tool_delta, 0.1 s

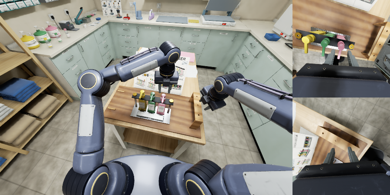R 319 468 344, 11 95 29, 31 24 -92, 42. L 101 425 407, 5 100 4, 99 -5 -9, 40. Base. Camera 673, 0 77 64, 100 0 0

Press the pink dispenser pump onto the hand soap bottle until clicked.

R500500500 L478486470494505483520 B500500500
